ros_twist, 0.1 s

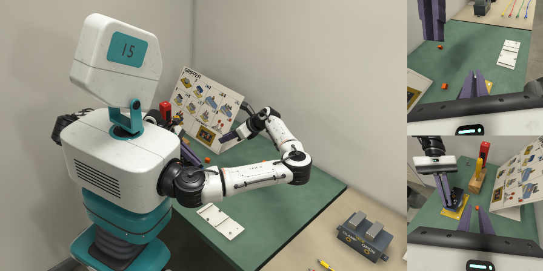R 522 -106 190, 7 70 -71, 100 -9 0, 21. L 413 -46 109, 19 -71 -68, -96 -26 0, 8. Base. Camera -569 -616 1068, 71 39 -59, 51 -86 4

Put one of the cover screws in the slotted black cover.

right_twist: {linear: {x: 0.000, y: 0.000, z: 0.000}, angular: {x: 0.00, y: 0.00, z: 0.00}}
right_gripper: {position: 0.021}
left_twist: {linear: {x: -0.004, y: -0.004, z: -0.011}, angular: {x: 0.00, y: 0.00, z: -0.04}}
left_gripper: {position: 0.000}
cmd_vel: {linear: {x: 0.000, y: 0.000}, angular: {z: 0.00}}
